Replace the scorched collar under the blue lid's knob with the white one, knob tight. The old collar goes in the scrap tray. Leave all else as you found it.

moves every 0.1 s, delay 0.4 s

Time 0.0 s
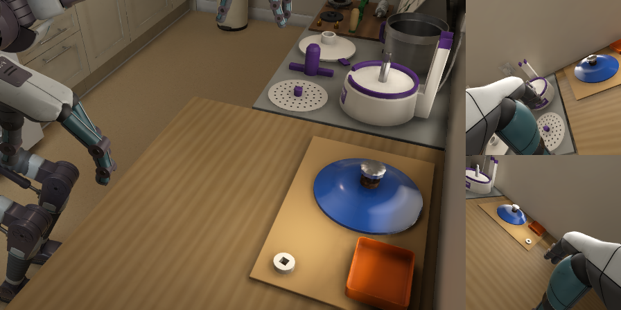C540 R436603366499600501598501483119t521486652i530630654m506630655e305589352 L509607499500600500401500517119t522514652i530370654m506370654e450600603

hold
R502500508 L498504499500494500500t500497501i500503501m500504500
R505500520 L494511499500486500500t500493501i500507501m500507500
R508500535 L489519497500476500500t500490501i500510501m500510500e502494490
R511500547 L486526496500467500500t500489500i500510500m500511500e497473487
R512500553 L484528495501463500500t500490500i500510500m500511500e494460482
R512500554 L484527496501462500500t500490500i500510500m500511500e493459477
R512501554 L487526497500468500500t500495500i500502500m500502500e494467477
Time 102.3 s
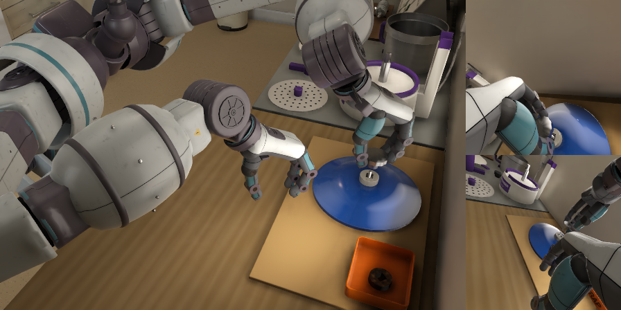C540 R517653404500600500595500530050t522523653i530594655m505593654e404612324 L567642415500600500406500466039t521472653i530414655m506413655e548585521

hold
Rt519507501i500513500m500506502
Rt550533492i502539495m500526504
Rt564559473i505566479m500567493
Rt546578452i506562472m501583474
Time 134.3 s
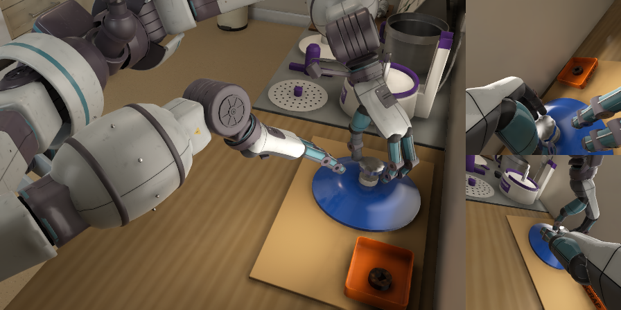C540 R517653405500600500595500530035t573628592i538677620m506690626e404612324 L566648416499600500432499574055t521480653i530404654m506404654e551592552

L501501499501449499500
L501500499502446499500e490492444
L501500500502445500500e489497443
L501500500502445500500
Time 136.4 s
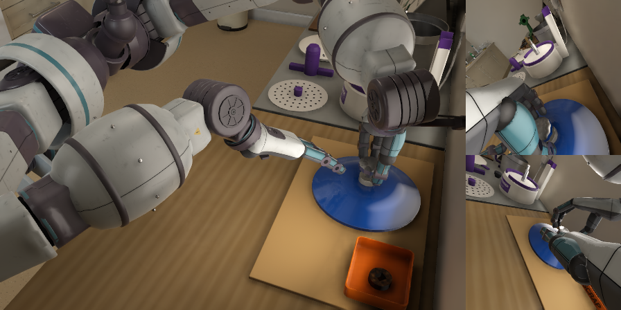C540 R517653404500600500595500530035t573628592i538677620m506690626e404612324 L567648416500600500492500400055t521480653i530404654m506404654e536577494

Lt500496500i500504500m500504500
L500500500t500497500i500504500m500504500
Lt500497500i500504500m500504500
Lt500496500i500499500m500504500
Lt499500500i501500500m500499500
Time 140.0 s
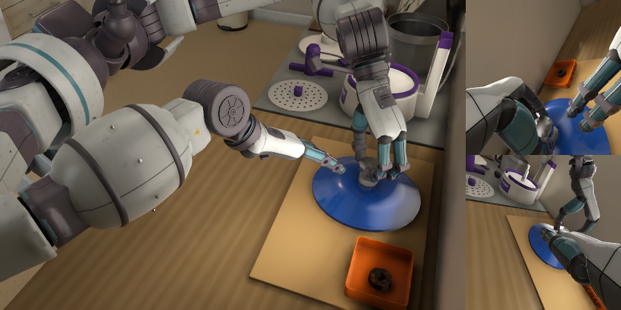C540 R517653404500600500595500530035t573628592i538677620m506690626e404612324 L565648416501600500466500594039t521472653i530413654m505412654e553599555

L502500500501542501500
L501500500501540501500
L501500500501535501500e501510463
L500500499501522501500
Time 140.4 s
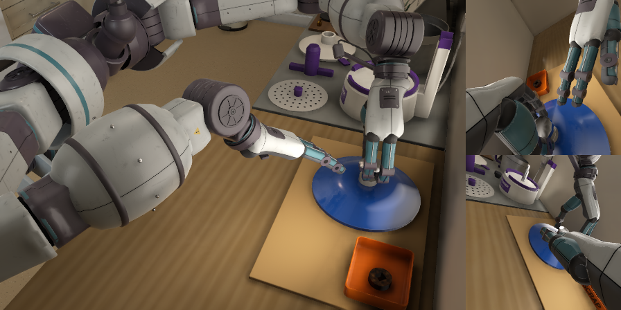C540 R517653405500600500595500530035t573628592i538677620m506690626e404613324 L565648416501600500517500598039t521472653i530413654m505412654e555610551

hold
hold
hold
Lt500479495i499513497m501507498
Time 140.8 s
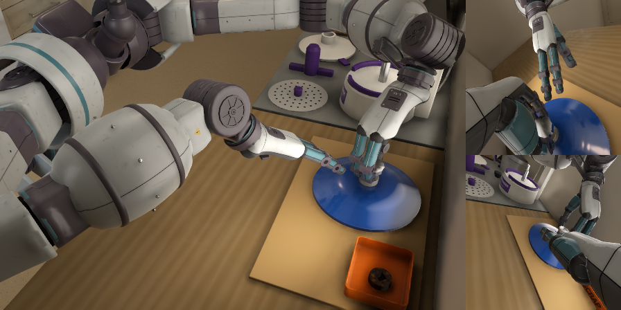C540 R517653404500600500595500530035t573628592i538677620m506690626e404612324 L566648417501600499569500572039t522472653i530412654m505412654e556617537

L500500500t500492499i500505499m500503499
L502499500501499500500t500501500i500499500m500499500
L503499500500497500500
L503499500500491500500m500499500
L502500500500484500500t499500500i499500500m500499500
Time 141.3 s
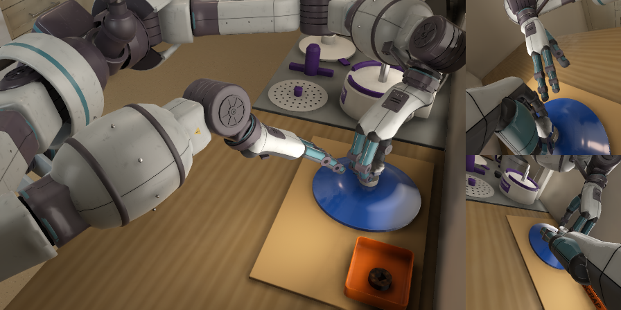C540 R517653405500600500595500530035t573628592i538677620m506690626e404612324 L566648416500600500574500568039t521472653i530413654m505412654e556617534

L501500500500476500500t500502500i500499500m500497500e499492526
L501500501500469500500t500507500i500495500m500494500
L500499501499463500500t500506500i500494500e497483534
L500500500499460500500t500504500i499495500
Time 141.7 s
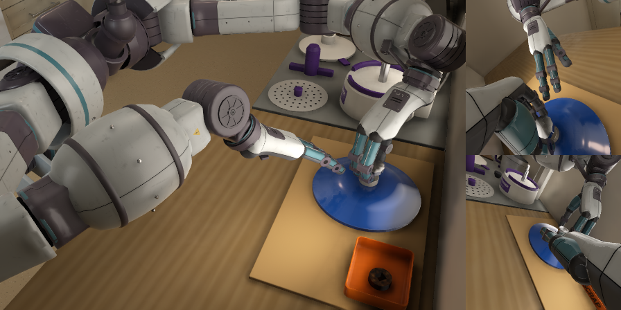C540 R517653404500600500595500530035t573628592i538677620m506690626e403612324 L566648416500600500570500572044t522474653i531410655m505411654e556617536

L499499499499460500500i499499500e494474525
L499499499499461500500
L499499499499462500500i500501500e492470512
L500500499499463500500
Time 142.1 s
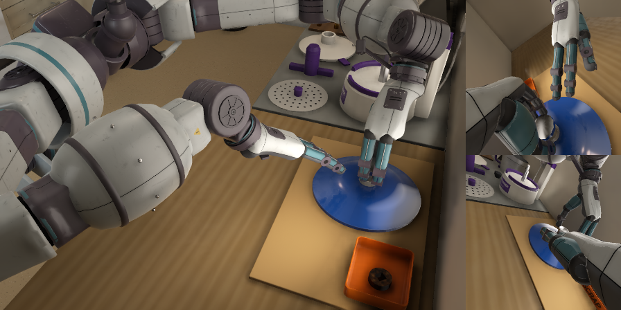C540 R517653404500600500595500530035t573628592i538677620m506690626e404612324 L566648416501600501533499595053t521479653i530405655m505405654e556612547

L500500499499462500500
L500501499499462500500e494474489
L500500499500462499500
L500500499500460499500e494475473
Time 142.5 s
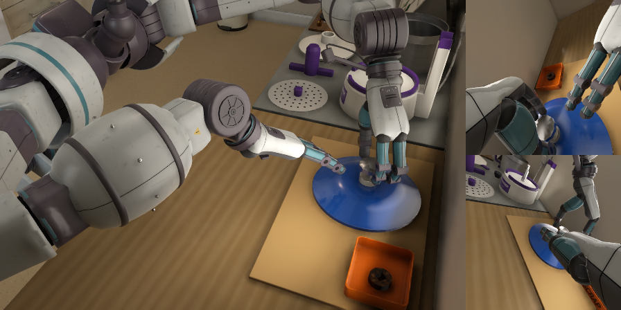C540 R517653404500600500595500530035t573628592i538677620m506690626e404612324 L566647416500600501475499597055t521480653i530404655m505404654e553600554

L501500499500457499500
L501500499501454500500e493479457
L501500499501452500500
L501500499501449499500e490485445
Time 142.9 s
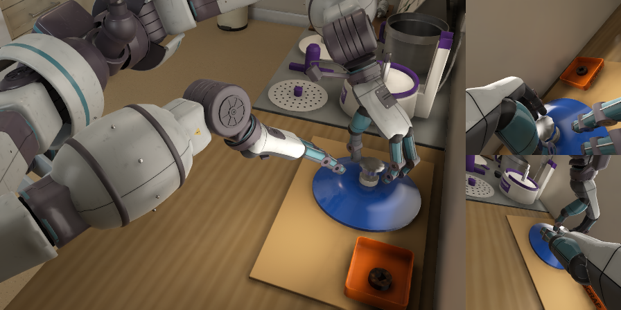C540 R517653405500600500595500530035t573628592i538677620m506690626e404613324 L566648416499600500427499569056t521480653i530404655m505404654e551590550

L502500500501446499500
L501500500502445500500e489497443
L501501501502444500500
L501500500502444500500e485498449
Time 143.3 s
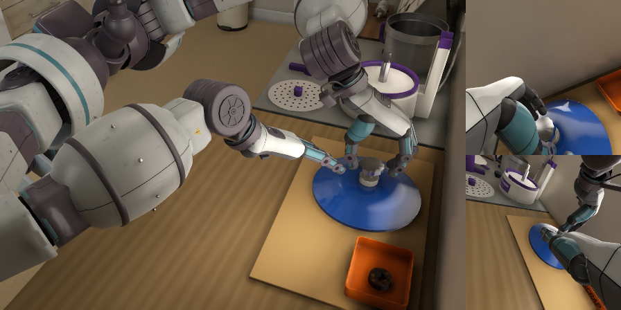C540 R517653405500600500595500530035t573628592i538677620m506690626e404612324 L567648415499600499400499509056t521480653i530404655m505404654e548582534

L500501501502446500500e479488453
L500499501502451500500e480488461
L500499501501461500500e484491472
L501499500501478500500
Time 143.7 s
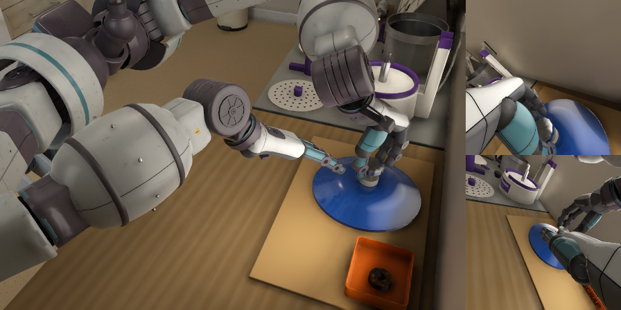C540 R517653404500600500595500530035t573628592i538677620m506690626e404612324 L567647416500600498425499434056t521480653i530404655m505404654e544581511

hold
hold
L500500501
L499500500t500498500i500503500m501503500
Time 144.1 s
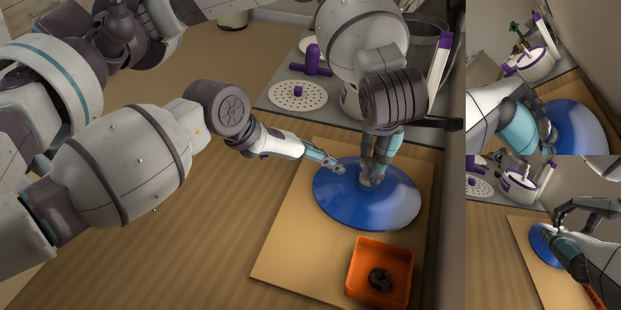C540 R517653404500600500595500530035t573628592i538677620m506690626e404612324 L568648416500600499486499401056t521480653i530404655m505404654e536576496

L497500500t500495500i500505500m501505500
L496501500i500505500
Lt500496500i500506500m500505500
Lt500497500i500506500m500505500
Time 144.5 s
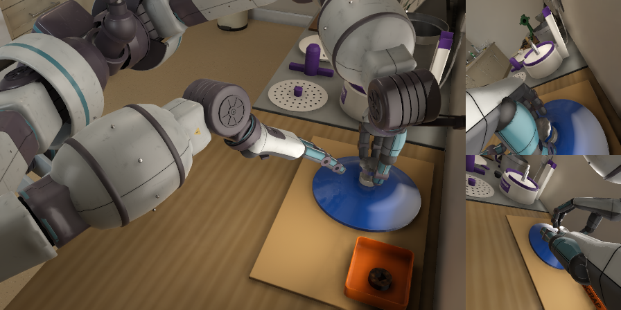C540 R517653404500600500595500530035t573628592i538677620m506690626e404612324 L568648416500600500493500400055t521480653i530404655m505404654e536577494

Lt500501500i500506500m500505500
Li500501500m500505500
Lt500494499i500505499m500501499
Lt501482497i500511497m500504498
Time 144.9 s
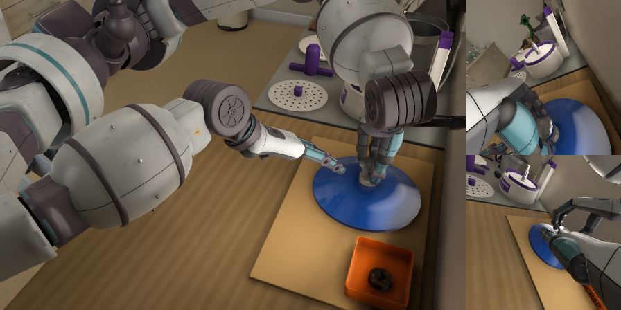C540 R517653404500600500595500530035t573628592i538677620m506690626e404612324 L567648416500600500493500400045t522476653i530410655m506411654e536576494

Lt502473494i500517495m500507497
Lt502473494i500518496
Li499519495m500509497
Lt502474494
L500500500500502500500
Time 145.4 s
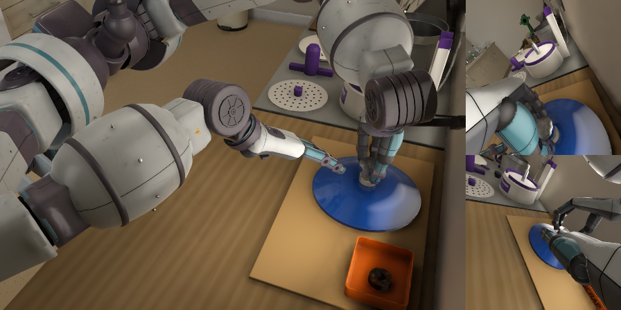C540 R517653405500600500595500530035t573628592i538677620m506690626e404612324 L567648416500600500493500400041t521475653i530413655m506413654e536576494

L499500499500506500500
L499500499500512500500
L500500499500520500500
L499500499500529500500e500487516
L499500499500537500500
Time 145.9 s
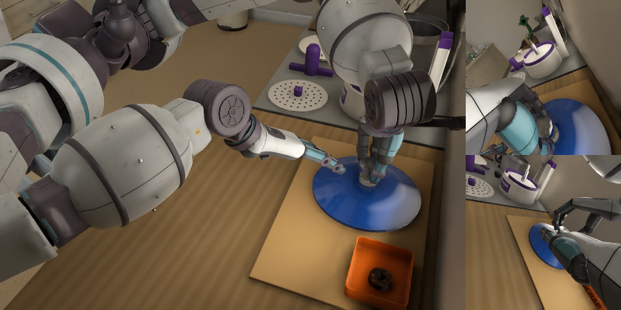C540 R517653404500600500595500530035t573628592i538677620m506690626e404612324 L567648416500600500490500400039t521473653i529413655m505414654e536576495

L499500499500542500500e503485530
L499500499499545500500
L498500499499547500500e515504545
L498500499500547500500
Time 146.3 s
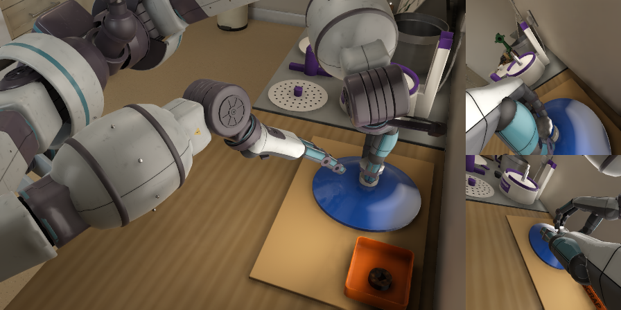C540 R517653405500600500595500530035t573628592i538677620m506690626e404612324 L567648416500600500457500410039t522473653i529413655m505414654e536573499

L499500500500546500500e521523550
L498500500499545500500e525538553
L499500501499543500500e521539549
L499500501499540500500
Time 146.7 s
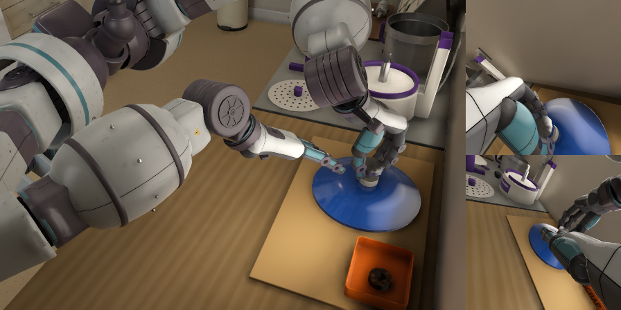C540 R517653404500600500595500530035t573628592i538677620m506690626e404612324 L566648415500600500410500457039t522473653i529413655m505414654e540570514

L499500501499537501500e507518539
L499500501499535501500
L499500501499533500500
L499500501499531501500e503515525
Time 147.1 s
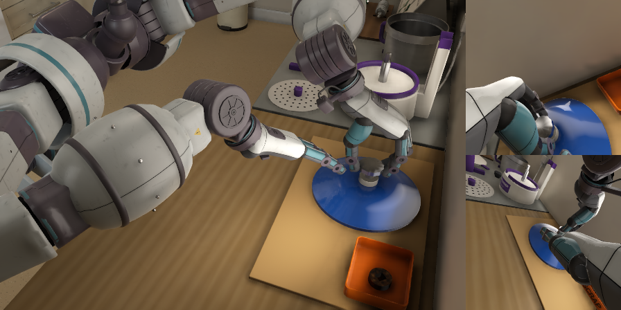C540 R517653405500600500595500530035t573628592i538677620m506690626e403612324 L566648415500600501401500515039t522473653i529413655m505414654e548583534

L499500501499530501500
L499500501499529501500
L500500502499529501500
L500500502499530501500e504520508
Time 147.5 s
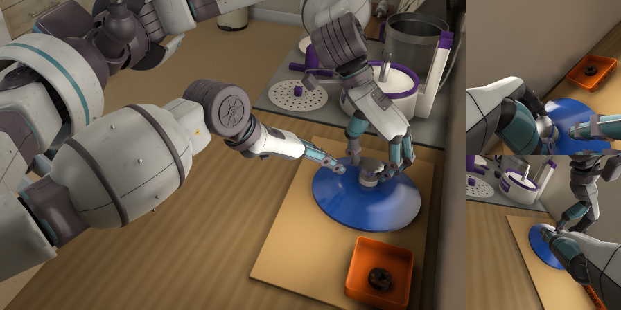C540 R517653404500600500595500530035t573628592i538677620m506690626e403612324 L566648415501600501426500567039t522473653i529413655m505414654e551590547

L500500502500532501500
L500500502500534500500
L500500501500536501500
L500500501500537501500e505523483
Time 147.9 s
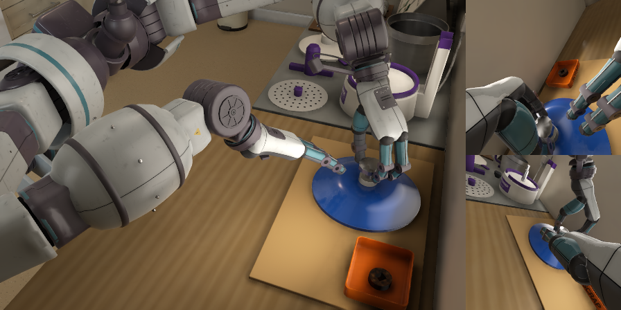C540 R517653404500600500595500530035t573628592i538677620m506690626e404612324 L565648415500600500462500593039t522473653i529413655m505414654e553598554

L501500501500540501500
L501500501500542500500
L501500501501540501500t500474493m501508498e502514463
L501500501501533501500
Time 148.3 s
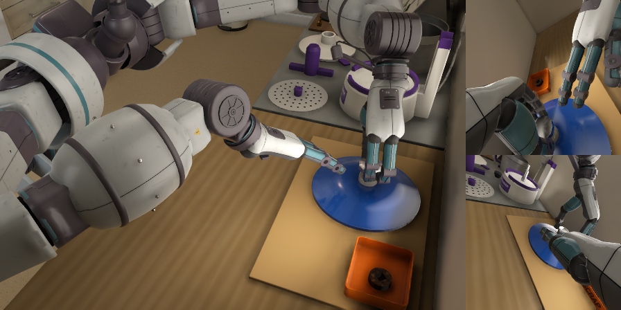C540 R517653404500600500595500530035t573628592i538677620m506690626e404612324 L565648416501600500513500599039t522473653i529413655m505414654e555608552

L500500501501519501500
hold
L500500500
hold
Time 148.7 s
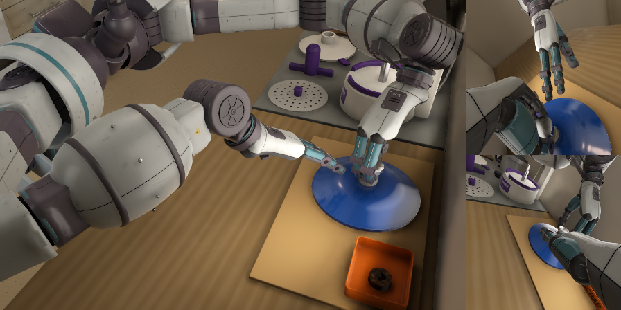C540 R517653404500600500595500530035t573628592i538677620m506690626e404612324 L565648416500600499567500575039t522473653i529413655m506414654e556616540

Lt500482496i500513497m500506498
Lt500495499i500504499m500502499
L501500501t500501500i500499500m500499500
L502500501500499500500
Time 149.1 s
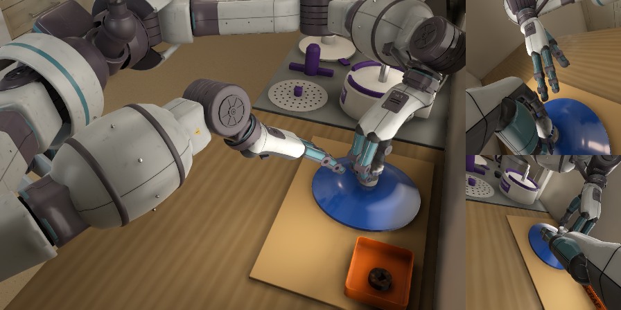C540 R517653405500600500595500530035t573628592i538677620m506690626e404612324 L565648416500600500574500567039t521473653i530413655m506413654e556617534

L503499501500496500500i500499500m500499500
L503499501500490500500t500501500
L502500501500484500500t500503500i499498500m500497500e500494518
L501500501500475499500t500506500i499494499m500493499
L501499500500468499500t500505500i499494499m500492499
L500499500499463500500i500495499m500495500e497484532
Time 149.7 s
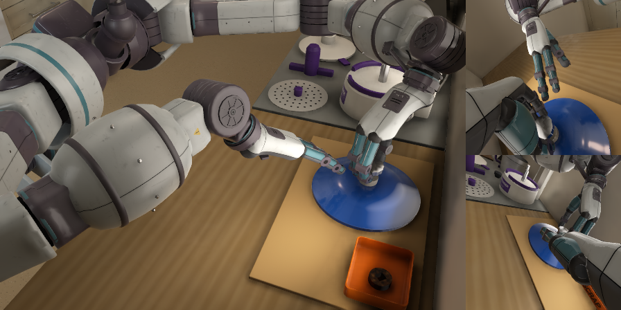C540 R517653404500600500595500530035t573628592i538677620m506690626e404612324 L566648416500600500572500569044t521474653i530410655m506411655e556617535

L499500499499460500500i501499500m500499500
L499499499499460500500i501501500e494474524
L499499499499462500500m500501500
L499500499499463499500e492468511
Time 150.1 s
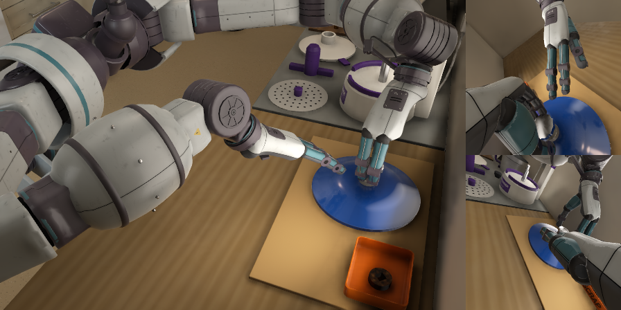C540 R517653404500600500595500530035t573628592i538677620m506690626e404612324 L566648417500600501544499590054t521479653i529404654m505405654e556614544

L499501499499463499500
L499500499499462499500
L500498499499462499500
L500499499500462500500e495476480
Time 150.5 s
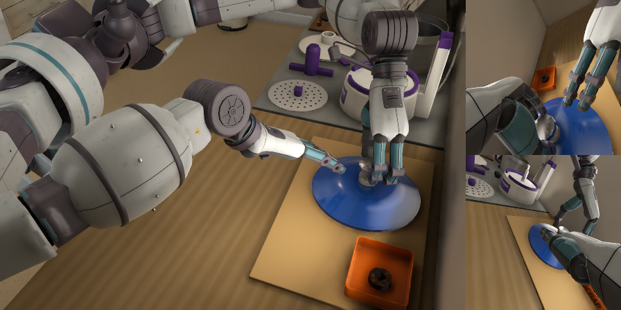C540 R517653404500600500595500530035t573628592i538677620m506690626e404612324 L566648416499600501488499599056t521480653i530403654m505404654e554603554

L500500499500460500500
L501500498500457499500e494477464
L501502499501455499500e492477456
L501500499501452499500
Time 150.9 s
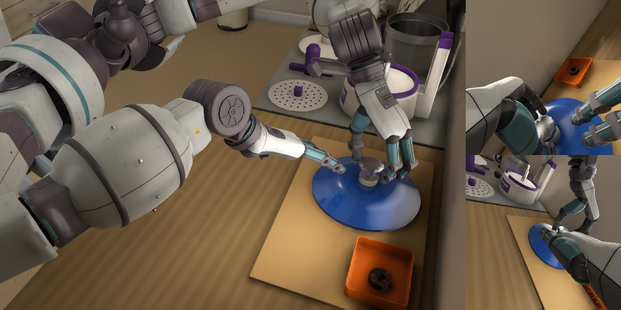C540 R517653405500600500595500530035t573628592i538677620m506690626e404613324 L566648416499600500436499577056t521480653i530404654m505404654e551592552

L501500499501448499500e490485446
L501500499502446500500
L501500500502445500500e490500443
L500501500502445500500e490505447
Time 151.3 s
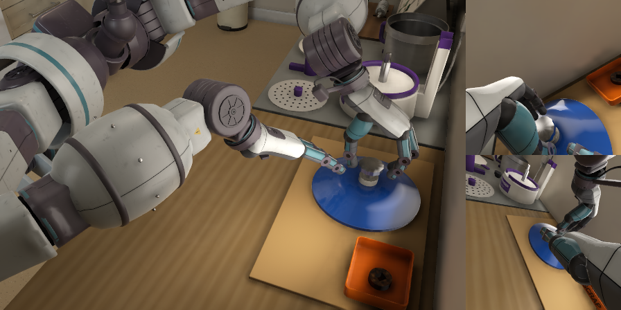C540 R517653405500600500595500530035t573628592i538677620m506690626e404612324 L567648416499600499403499525056t521480653i530404654m505404654e549583539

L500500500502445500500e484496449
L500500501502447500500e479487454
L500499501502452500500e480488462
L500498500501462500500e486494473
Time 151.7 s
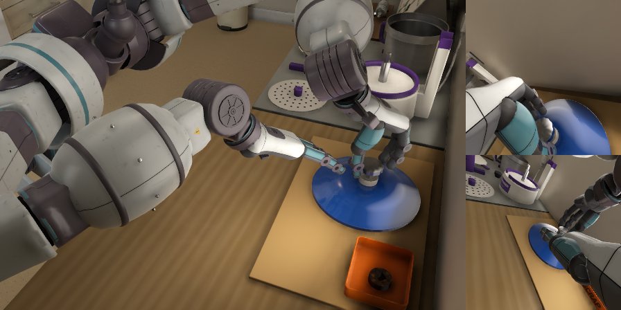C540 R517653404500600500595500530035t573628592i538677620m506690626e404612324 L567648416499600498414498448056t521480653i530404654m505404654e545580516

L500499500501480500500
hold
hold
hold
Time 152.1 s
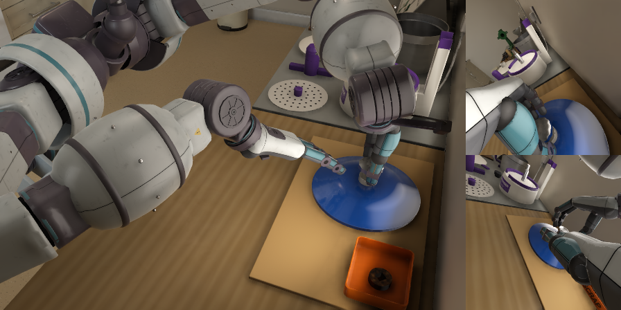C540 R517653404500600500595500530035t573628592i538677620m506690626e404612324 L567648416500600499475499403056t521480653i530404654m505404654e538577498

L498500499t500497500i500502500m500502500
L497500499t500495500i500504500m500504500
L497500499m500504500
Lt500496500i500504500m500504500
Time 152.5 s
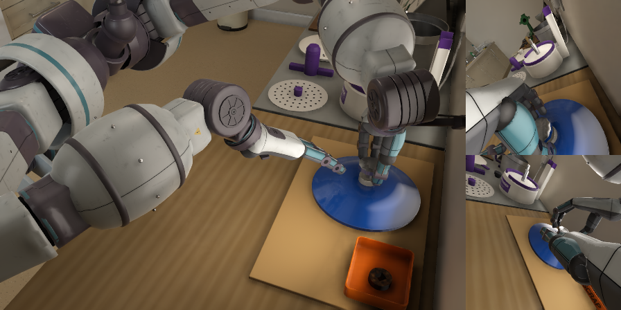C540 R517653405500600500595500530035t573628592i538677620m506690626e404612324 L568648416500600500493500400056t521480653i530404654m505404654e536577495

L500500500t500497500i500504500m500504500
Lt500497500m500504500
Lt500497500i500504500m500504500
Lt500501500m500504500
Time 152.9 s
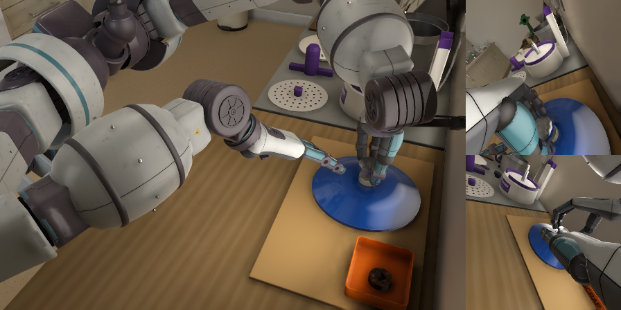C540 R517653404500600500595500530035t573628592i538677620m506690626e404612324 L566648416500600500492500400049t521476653i530407654m506407654e536577495

Lt501496500i500501500m500501500
Lt501486498i500507499m500503499
Lt502475494i500513497m501506498
Lt502474493i499515496m501508497
L500500500500501500500t502473493i499517496m501510497
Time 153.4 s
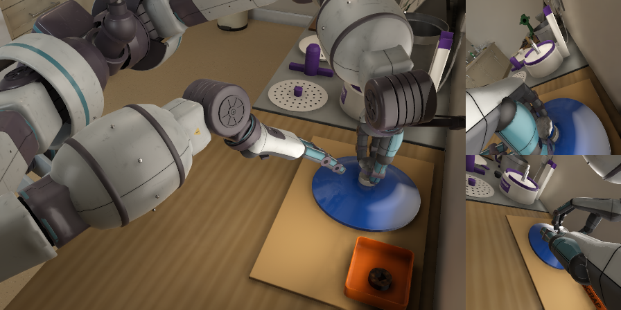C540 R517653405500600500595500530035t573628592i538677620m506690626e404612324 L566648416500600500492500400043t521475653i530411654m505412654e536577495

L500500500500504500500
L500500500500511500500
L500500500500519500500e499490510
L500500500500528500500
L500500500500535500500
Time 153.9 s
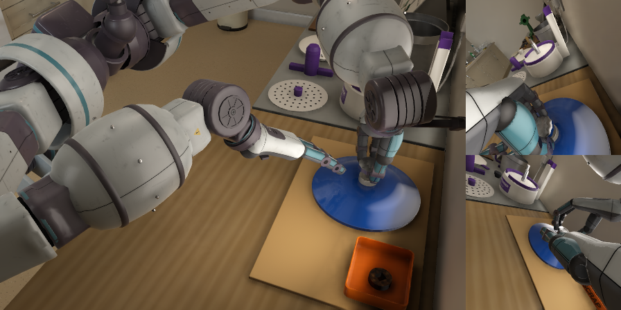C540 R517653404500600500595500530035t573628592i538677620m506690626e404612324 L566648416500600500492500400039t521471653i530412654m506412654e536577494

L500500500499541500500e503485529
L500500499499545500500
L499500499499546500500e514502543
L499500500499546500500
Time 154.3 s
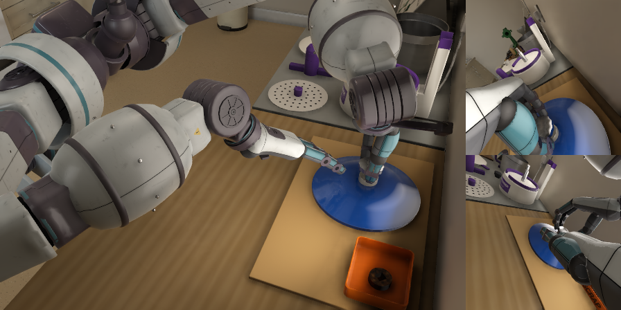C540 R517653404500600500595500530035t573628592i538677620m506690626e404612324 L566648416500600500465500406039t521471653i530412654m506413654e536574498

L499500500499546500500e520520550
L499500500499545500500e524536551
L500500500499543500500e522540550
L500500500499540500500
